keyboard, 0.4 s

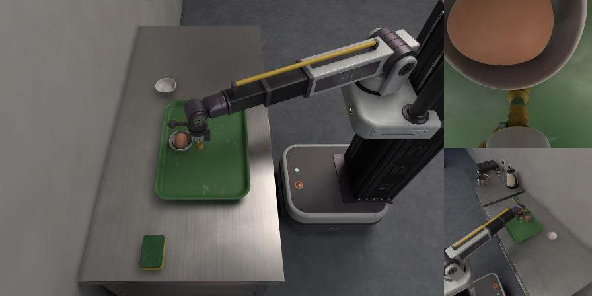R -92 972 667, 0 100 0, 0 0 100, 0. Camera 990, -1 83 56, 100 1 0

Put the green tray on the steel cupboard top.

> a3 f13 s4
